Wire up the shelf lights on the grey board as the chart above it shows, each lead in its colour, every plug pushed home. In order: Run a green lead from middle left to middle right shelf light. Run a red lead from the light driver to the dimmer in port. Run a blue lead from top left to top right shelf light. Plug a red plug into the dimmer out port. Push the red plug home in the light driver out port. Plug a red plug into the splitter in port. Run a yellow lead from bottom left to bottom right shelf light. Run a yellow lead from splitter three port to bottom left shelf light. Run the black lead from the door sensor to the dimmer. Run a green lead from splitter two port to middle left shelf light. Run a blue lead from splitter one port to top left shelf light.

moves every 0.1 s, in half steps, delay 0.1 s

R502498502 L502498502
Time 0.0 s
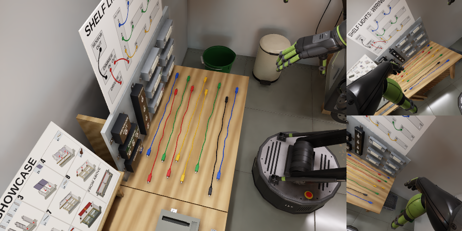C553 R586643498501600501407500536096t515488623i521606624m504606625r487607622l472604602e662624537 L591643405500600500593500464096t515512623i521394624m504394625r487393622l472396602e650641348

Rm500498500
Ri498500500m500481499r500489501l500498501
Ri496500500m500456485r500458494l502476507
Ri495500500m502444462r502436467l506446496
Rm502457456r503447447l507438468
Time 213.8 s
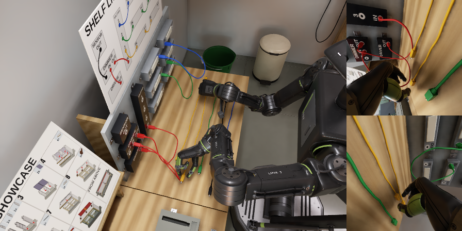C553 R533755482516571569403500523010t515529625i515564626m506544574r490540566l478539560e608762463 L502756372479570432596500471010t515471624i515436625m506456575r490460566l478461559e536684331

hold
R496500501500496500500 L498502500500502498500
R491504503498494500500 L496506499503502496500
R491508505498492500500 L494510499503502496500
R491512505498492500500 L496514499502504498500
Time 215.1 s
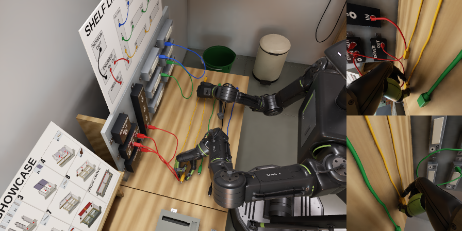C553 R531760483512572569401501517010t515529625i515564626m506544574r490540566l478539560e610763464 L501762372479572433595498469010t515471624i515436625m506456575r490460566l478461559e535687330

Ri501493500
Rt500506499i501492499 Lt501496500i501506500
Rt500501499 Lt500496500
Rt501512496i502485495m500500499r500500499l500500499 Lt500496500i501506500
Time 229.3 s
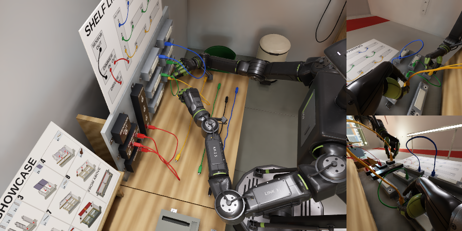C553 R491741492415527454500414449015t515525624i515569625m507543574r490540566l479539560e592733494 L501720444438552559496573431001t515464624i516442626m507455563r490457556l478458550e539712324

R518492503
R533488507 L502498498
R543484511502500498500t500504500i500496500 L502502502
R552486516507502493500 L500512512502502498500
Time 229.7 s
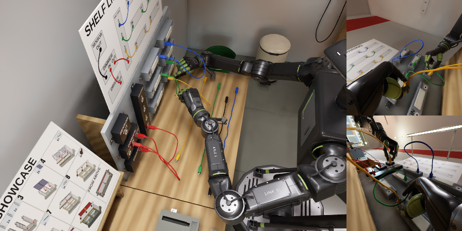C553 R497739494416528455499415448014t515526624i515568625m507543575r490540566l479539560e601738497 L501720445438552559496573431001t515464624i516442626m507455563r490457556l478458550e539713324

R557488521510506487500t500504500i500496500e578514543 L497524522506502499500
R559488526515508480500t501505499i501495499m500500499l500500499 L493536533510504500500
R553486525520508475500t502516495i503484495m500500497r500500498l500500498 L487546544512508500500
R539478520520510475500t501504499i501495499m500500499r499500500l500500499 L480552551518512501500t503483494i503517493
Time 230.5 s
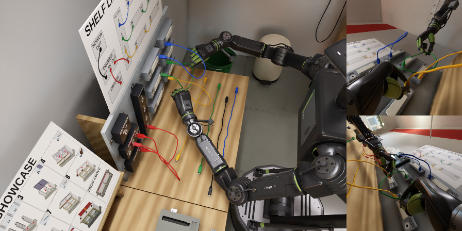C553 R513733504425562478467436431000t516539622i517555623m506543573r490540565l479539559e627729516 L492739465447538576487585449001t515464624i516442626m507455563r490457556l478458550e557747355

R504488499503502494500t501507498i501494498l501500497 L491510521506502499500t505468485i507531484
R502494498t500501500i500498500m500500497r500500497l501501498 Lt504471487i506528486
Rt500498501i499501501m500500497r500500497l501501498 Lt503479492i504521492m500500499r500499499
Rt500497502i499503502m500500497l500500498 Lt502485495i502515495
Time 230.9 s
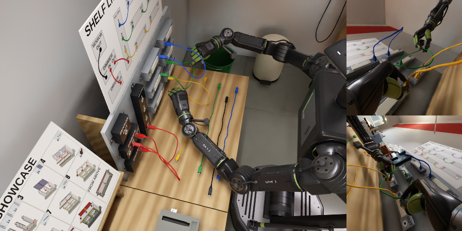C553 R514732504426565480464438430000t516541622i517553623m507543568r490540561l479540555e627728517 L491741467448536578487587452000t515464624i516442626m507455562r490457556l478458550e559747361

Rt500497501m500500497r500501498l500500498 L500496498
Rt500497501i499503501m500501499l500501499 Li501516494
Rt500498501m500501501r500501501l500501501 Lt503485495m500500501
Rm500500503r500500502l500500502
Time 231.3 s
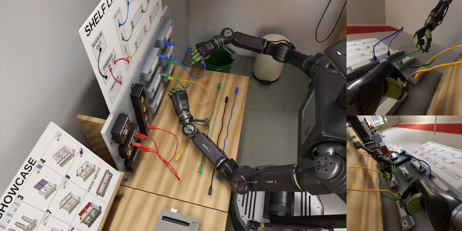C553 R514732504426565480464437431000t515538623i516556624m507544566r490541559l479541553e627728517 L491741468448536578487587452001t515464624i516442626m507455562r490456555l478458550e559747361

Rt500499501i500502501m500500503r500500503l500499503
Rm500500503r500500503
Rt500499500m500500503l500499502
Rr500500502 L498496498500502502500
L494496499
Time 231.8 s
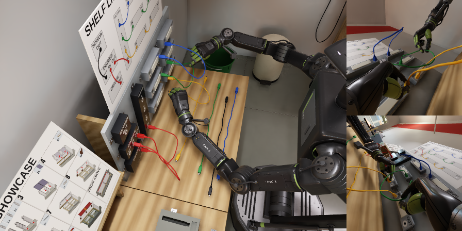C553 R514732504426564480464437431000t515536624i516558625m507544571r490541563l478539557e627728517 L491741468448536578487587452001t516464624i516442626m507455563r490456555l478458550e558746361

Rm500500501l501500501 L488498500502504500500
L482500501502504500500
Rr500499501 L484498501500502502500
L490496500500502502500e487482508
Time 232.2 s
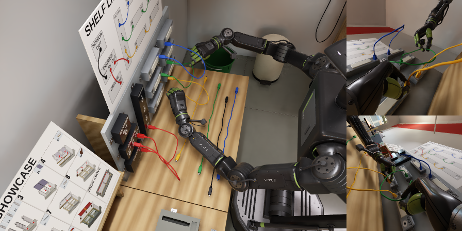C553 R514732504426564480464437431000t515536624i516558625m507544572r491541564l479539558e627728517 L488741468450535579485587453001t516464624i516442626m507455563r490456555l478458550e557744364

L492498499e487484504
Rm500500501 L492498499e491486507
L494498499e493488507
L494496499500502502500e493488507
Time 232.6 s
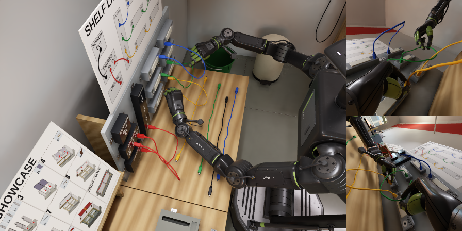C553 R514732504426564480464437431000t515536624i516558625m507544572r491540564l479539558e627728517 L485741469450534580484587453001t516464624i516442626m507455563r490456555l478458550e555740365

L494498497501502504500e492486509
L492500497501502504500t501482493i504519492e494486511
Rl500500501 L492500497t501478492i504522491e492488511
L492500497500500502500t501475490i504525489e492488509
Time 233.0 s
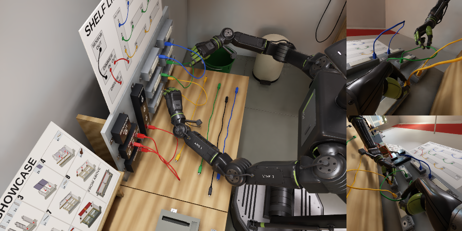C553 R514732504426564480465437431000t515536624i516558625m507544573r491540564l479539558e627728517 L484741469451533581481587454001t517464624i516442626m507455563r490456555l478458550e553739366

L494496497t502472488i503527487e493490507
Lt502470486i503530484
Lt503469485i505531483
L496498497500500500500
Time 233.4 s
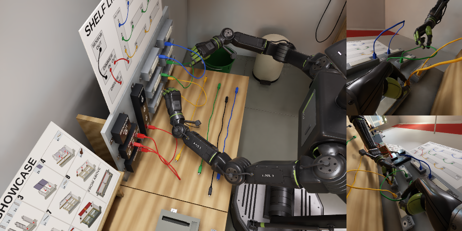C553 R514732504426564480465437431000t515536624i516558625m507544573r491540565l479539559e627728517 L484741469451532581480586454000t517464624i516443626m507455563r490456555l478458550e553738366

L496498497t502469485
hold
hold
L496500497502500502500
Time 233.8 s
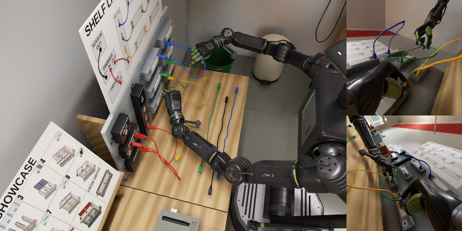C553 R514732504426564480465437431000t515536624i516558625m507544573r491540565l479539559e627728517 L484741469452532581480586454000t517463624i516442626m507455563r490456555l478458550e553737366

L494500497503502507500
L492500499501502506500
L488500500501502504500
L486500500e489472518
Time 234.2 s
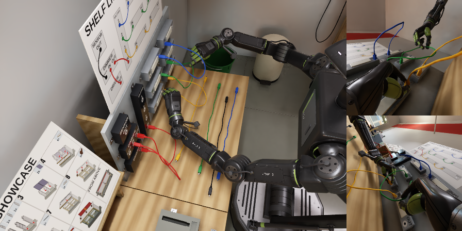C553 R514732504426564480465437431000t515536624i516558625m507544573r491540565l479539559e627728517 L483741469452529583476586455000t517463624i516442626m507455563r490456555l478458550e552735369

L484500497
L482498497
L482500499
Lt499471486i506532483
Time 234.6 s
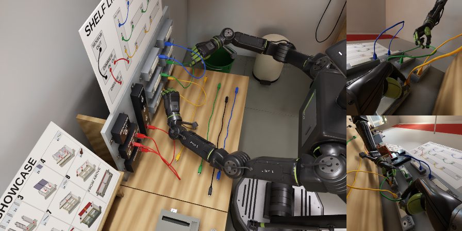C553 R514732504426564480465437431000t515536624i516558625m507544573r491540565l479539559e627728517 L482741469453528583475586456000t518463624i516442626m507455563r490456555l478458550e551732371

Lt501470486
hold
hold
L494500497
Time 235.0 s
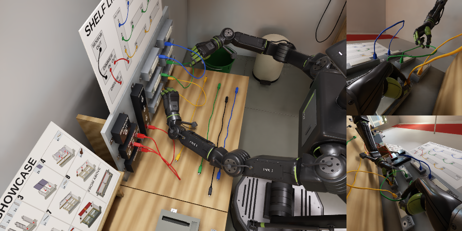C553 R514731504426564480465437430000t515536624i516558625m507544573r491540565l479539559e627728517 L482741469453528583475586456000t519463624i517442626m507455563r490456555l478458550e551731371

L498500498e496500489
L504500499
L509498497t500477490i504525488
L507498497500500502500t500492497i501509497
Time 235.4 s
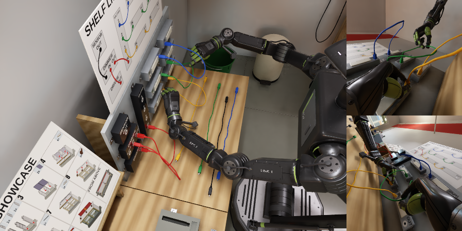C553 R513732504426565480464437431000t515536624i516558625m507544573r491540565l479539559e627728517 L482741469452529583476586456000t518463624i516442626m507455563r490456555l478458550e550733368

L507498497t501501500i500499500
L505498497500500500500t501503500i501497500
Lt501505500i500496500
Lt500510500i500492499m500502503r500502504l500502503
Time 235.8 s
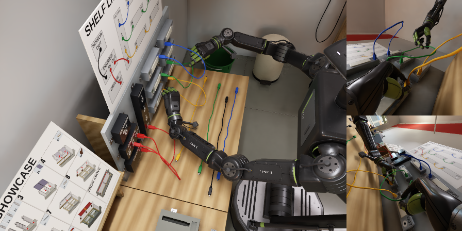C553 R514732504426564480464437431000t515536624i516558625m507544573r491540565l479539559e627728517 L482741469452529583475586456004t518465624i516439626m507455563r490456555l478458550e550733368

Lt498509500i499493499m500501504r500501503l501503504
Lt497505500i499496499m500501507r500502507l500502504
Li499499500m500500506r500501503l501502504
Lm500500506r500503504l501501505
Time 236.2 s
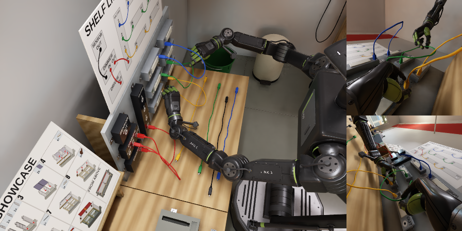C553 R514732504426564480464437431000t515536624i516558625m507544573r491540565l479539559e627728517 L483741469452529583475586456015t516474624i515432625m507456569r490459561l478461555e550734368

R503496496 L503496496m500500502r500502503
R503490494t500497500i499503500r499500501 L505494495i500501500m500500502r500501503
R507484493t500491501i499509500m500500501 L510494489m500500502
R512474490t500487501i499513500l500500501 L515492482r500500502l500500501
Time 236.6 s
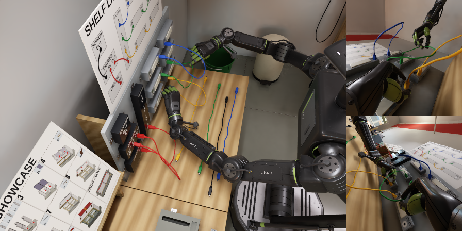C553 R514730504426564480464437431004t515533624i516560625m507544573r490540565l479539559e628727518 L483741468452529583475586455014t515474624i515432625m507456572r490460564l479461559e550735365

R514466488r500500501 L520490479r500499502
R514462486t500493500 L520488477
R514464488e511482510 L520488477
R511472492e509482509 L515490480
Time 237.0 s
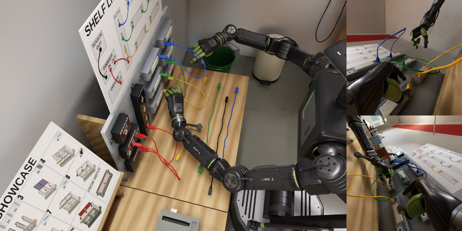C553 R517723502426565480464438431020t515523624i515571625m507544574r490540566l479539560e631724520 L487739464452529583475586455014t515474624i515432625m507456574r490460566l479461560e551739357

R507482493 L510494487
R505490495 L507496495
hold
hold
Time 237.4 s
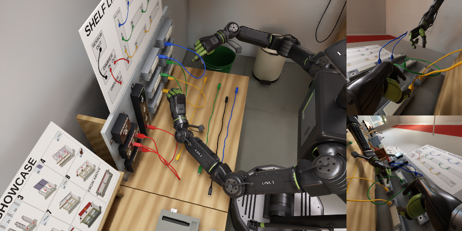C553 R518721501426565480464437431020t515522624i515571625m507544574r490540566l479539560e632722521 L489738463452529583475586455014t515474624i515432625m507456574r490460566l479461560e551740354

hold
hold
hold
R501496496
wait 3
R507490497503502496500t500506500i500496500 L513494492498494500500t500496500i500504500
R511482498505506493500 L529492486498488502500
R519468497506512485500t500506500i500496500 L548488477496480501500i500504500
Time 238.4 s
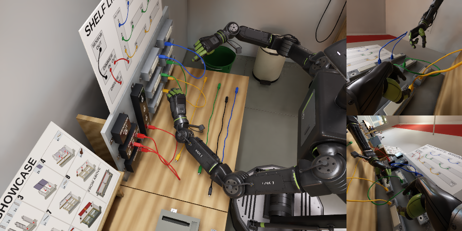C553 R518720501427566481462439430017t515524624i515570625m507544574r490540566l479539560e633720522 L490738462449530581477585454012t515472624i515434625m507456574r490460566l479461560e553743351

R523458496509516479500t500505500i500496500 L566484470492474501500t500494499i501507498r500500499l500499499
R527452498510518477500t500503500i500496500 L574480465490470500500t500499500i500501500l500499500
R529452499510518475500t501507498i501493498r500500499l500500499 L578480466490468500500t500491497i501510497m500500499r500500498l500500499
R526452500510520473500t500501500i500498500r500501500l501500500 L578482468490466500500t499503501i499497501m499500501r499500500l500500501
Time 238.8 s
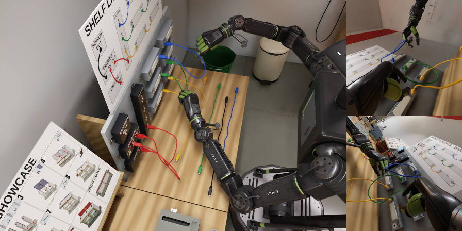C553 R524712501437578495445451432009t515530624i515565625m507544574r490540566l479539560e636708525 L504735455434535567487582444005t515468624i516439625m507456574r490460566l479461559e563754341

R526454500510520473500t500504499i500496499 L576482468489466502500t500493498i501507498m500500499r500500499l500500499
R523460498510520473500t500501500i500499500 L570482467490466500500t500505502i499494502m500500501r500500501l500500501
R519470497508520473500t500499500i500501500 L560486469490466498500t500503501
R511488496506520473500t500496501i500504501 L541492472490468496500
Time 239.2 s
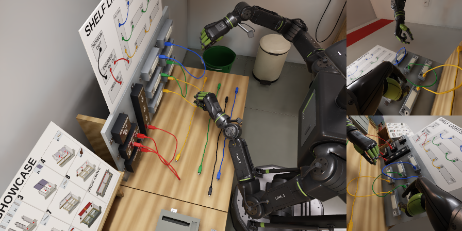C553 R530704503455589510427470438003t515534624i516561624m507544574r490541566l479539560e632701526 L520732448420540545502577436002t515466623i516441625m507456574r490460565l478461559e577764345

R503508496506520473500i499504501 L522496477489470494500
R497520495506520473500 L511500480487470494500
R495524495504520472500t500498500 L505502481487472492500
R497526495504520472500 L503500480489472492500e514500539
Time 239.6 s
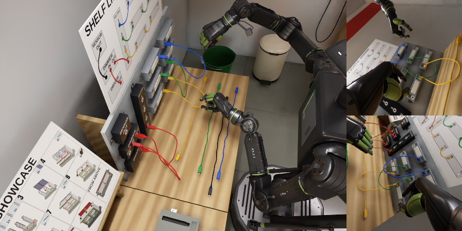C553 R531707503477595520414490450009t515530624i515565625m507544574r490541566l479539560e623699524 L524733442414546521520570431007t515469624i515437626m507456574r490460566l478461560e585766353

R497526495507520471500 L503500478489470492500e499492534
R495526495507520471500 L505500479489470492500e487488532
R495528495504520472500 L503500478487472492500e483486532
R499528496506520475500 L504504476487472492500e481484529
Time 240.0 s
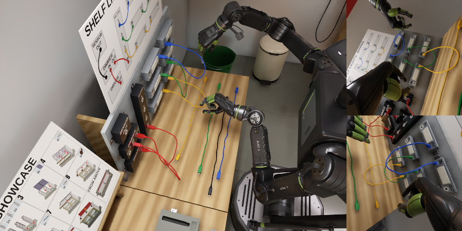C553 R531712503499597525408509462010t515529624i515565625m507544574r490541566l479539560e615698522 L525733438415552501537563432007t515469624i515437626m507456574r490460566l478461560e584765358

R503526496507520479500 L504504474487472490500e478482525
R511528496512522488500 L504506460488476488500e468482509
R521530495517522497500 L503512446486478486500e459482491
R529530495521522505500 L501516433487480482500e464486482
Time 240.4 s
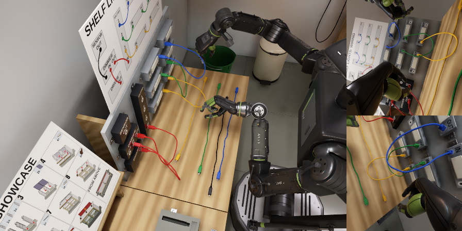C553 R532720503519593531405525481010t515529624i515565625m507544574r490541566l479539560e610698520 L526736429422558477557551436007t515469624i515437626m507456574r490460566l478461560e576760361

R535528495524522512500 L502516427487482480500e496502485
R537530496524522512500 L502518423485482479500
R537530498524522512500 L502518423485482481500
R535532497524520512500 L500520425487482482500
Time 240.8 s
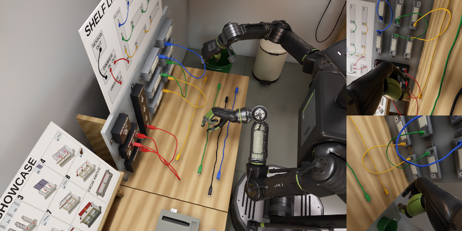C553 R540727503518588544402519502010t515529624i515565625m507544574r490541566l479539560e616701522 L527740412436565460572535440007t515469624i515437626m507456574r490460566l478461560e577762357

R535532495524520512500 L500520425487482480500
R535532495524522514500 L500520425485482479500
R533532497524522512500 L498520427485482481500
R525542494523518510500 L491522442489480482500
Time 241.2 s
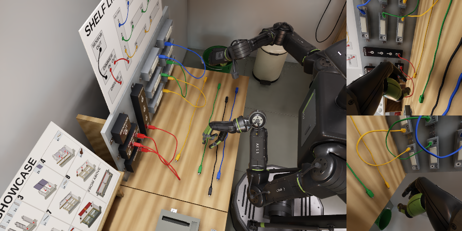C553 R547734504516581557402506520010t515529624i515565625m507544574r490541566l479539560e618705522 L527745395452568445584517448007t515469624i515437626m507456574r490460566l478461560e578763352

R514554490519512505500e487524492 L480526460491480482500
R494566487516504501500e480526489 L461528488494480485500
R476570488511500496500 L445528512496482487500
R462556494507498495500 L434522522499486492500
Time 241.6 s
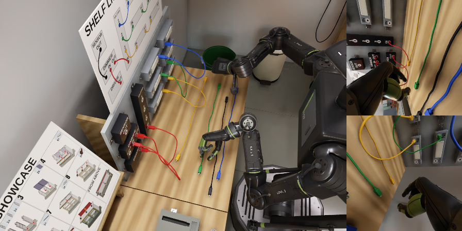C553 R548747502518573566404499527010t515529624i515565625m507544574r490541566l479539560e614712519 L521751389470570435592503461007t515469624i515437626m507456574r490460566l478461560e575761355

R451536502505498497500 L427514523501492496500
R446516508 L426506523e460472520
R447502512 L430500519e460470512
R460496510 L447498514e465472505
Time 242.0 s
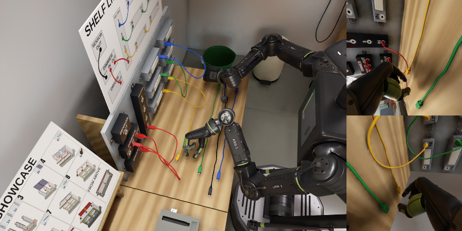C553 R539754503520571568404501527010t515529624i515565625m507544574r490541566l479539560e608714516 L507755393477570433594499466007t515469624i515437626m507456574r490460566l478461560e570757360

R475496506 L466496511e468476497
L485496504e481486495
R498496498
hold
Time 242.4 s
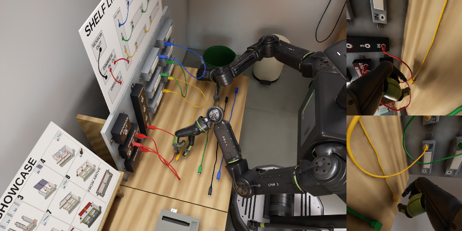C553 R532754505519571568404501527010t515529624i515565625m507544574r490541566l479539560e605714514 L499755396476571433594500466007t515469624i515437626m507456574r490460566l478461560e564752359

L500498498500500500500
hold
hold
R500502500 L498504498500504500500
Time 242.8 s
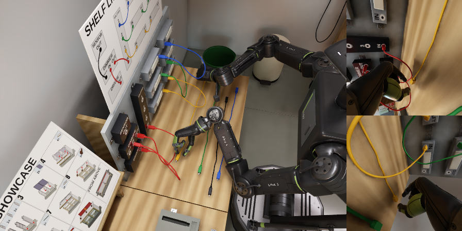C553 R532754505519571568404501526010t515529624i515565625m507544574r490541566l479539560e605714514 L499755396476571433594500466007t515469624i515437626m507456574r490460566l478461560e564752360

R498508502 L497510495500508500500
R496516501 L495516495500510500500
R496518501500502500500 L495518495502508498500
R500518502 L497518495500506498500
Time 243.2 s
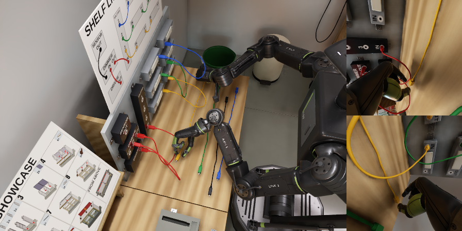C553 R531757505519571568404501527010t515529624i515565625m507544574r490541566l479539560e605715514 L497758396473571435592499461007t515469624i515437626m507456574r490460566l478461560e565754357

R500516500 L498516498500502500500
R500512498 L500514498
R502508498 L502508498
L502504498
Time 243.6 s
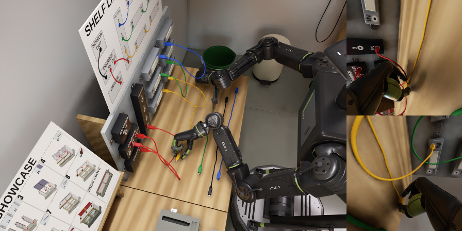C553 R531761506520571568404501527010t515529624i515565625m507544574r490541566l479539560e605717513 L497761395472571435591499459007t515469624i515437626m507456574r490460566l478461560e565754356

hold
hold
Rt500505500i500495500 Lt500495500i501506500
hold
Lt500495500i501506500
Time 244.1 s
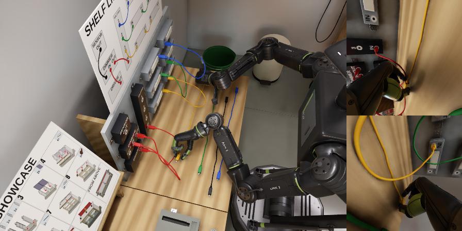C553 R531761506520571568404501527008t515531624i515564626m507544574r490541566l479539560e605717513 L497762395472571435591499459005t515467624i515438626m507456574r490460566l478461560e566755356

Rt500504500i501493500 Lt500495500i501508499
Rt500504500i501493500 Lt501493498i502510497l501500499
Rt500504500i501493499 Lt502481493i504522491m500500497r500500497l501500497
Rt500505498i501491497 Lt503471486i506531484
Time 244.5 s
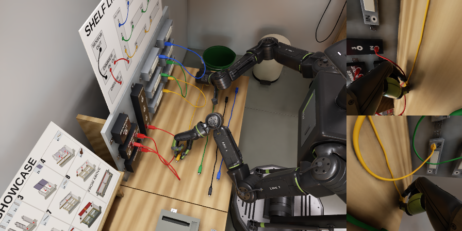C553 R531761506520571568404500527002t515535625i515560627m507544574r490541566l479539560e605717513 L497762395472571435591499459001t515465625i516441626m507456574r490460566l479461559e566755356

Rt502517494i504480492m500500498r500500498l500500498 Lt504468485i507532483m500500497r500500497
Rt504528487i506470485m500500497r500500497 Li507533483m500500497r500500497l501500497
Rt504531485i506468483l500500497 Lm500500497
Ri506468483m500500497r500500497 Lm500500497r500500497
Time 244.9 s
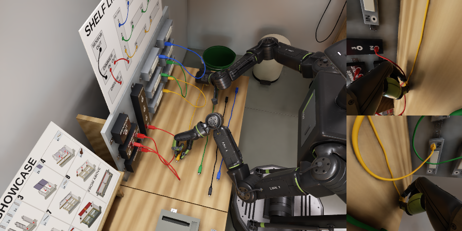C553 R531761506520571568404500527000t515536624i516558626m507544572r490541564l479539558e605717513 L497762395472571435591499459000t515464624i516442626m507456570r490460562l479461556e566755356

Rm500500497r500500497l501500497 Lm500500497r500500497l500500498
Rm500500497
Rm500500497r500500497l501501498 Lm500500497r500499497l500500498
Rm500500497l500500498
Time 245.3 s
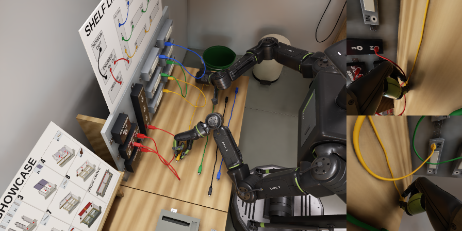C553 R531761506520571568404501527000t515537624i516558626m507544567r490540560l479540555e605717513 L497762395472571435591499459000t515464624i516442626m507456566r491459558l479461553e566755356

L503498496m500500497l500499499
R505492495m500500497r500501497l500500498 L505492497
R509482491 L511482496t504472487i506530485m500499498r499499499l500499499
R522466487498502500500t504527488i506471486m500500497l500501498 L527466496502502502500t503480492i504522490m500499498l500499499
R538458480t503519493i504478491m500501498r500501498 L546458493503506505500t503486495i503516494r499499499
